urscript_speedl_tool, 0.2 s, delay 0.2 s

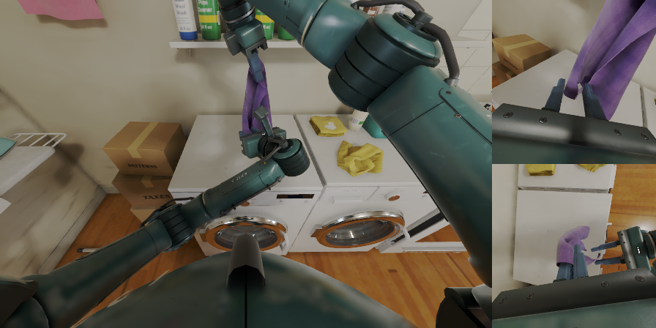R 31 140 473, 33 91 23, 35 11 -93, 2. L 7 289 423, -40 31 86, 90 -1 43, 32. Base. Head 0 45. Camera 1358, 0 71 71, 100 0 0

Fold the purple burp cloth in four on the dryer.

speedl(in_tool([0.000, 0.000, 0.000, 0.00, 0.00, 0.00]), a=5) # right
rq_move(255) # right
speedl(in_tool([0.002, 0.000, 0.000, 0.00, 0.00, 0.00]), a=5) # left
rq_move(181) # left
set_base([0.000, 0.000, 0.00])
set_head([0.00, 0.00])
